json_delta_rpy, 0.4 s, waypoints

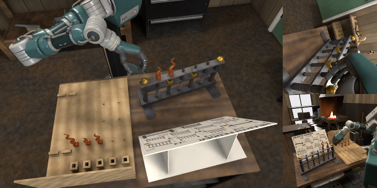R 416 -246 217, 44 -18 -88, 32 95 -3, 27, tips 15 26 124, 21 68 125, 4 68 125, -13 68 122, -28 70 109. Base. Camera 799 -569 823, -39 36 -85, 72 70 -4

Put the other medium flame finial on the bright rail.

{"arm": {"position": {"x": 4.8, "y": -132.6, "z": -68.5}, "rotation": {"roll": -1.0, "pitch": 7.9, "yaw": -8.0}, "thumb": {"thumb_x": 0.4, "thumb_y": 0.6, "thumb_z": 0.0}, "index": {"index_x": 0.8, "index_y": 0.7, "index_z": -0.7}, "middle": {"middle_x": 0.0, "middle_y": -0.2, "middle_z": 0.3}, "ring": {"ring_x": -0.1, "ring_y": -0.1, "ring_z": -0.1}, "little": {"little_x": 0.0, "little_y": 0.2, "little_z": 0.0}}}
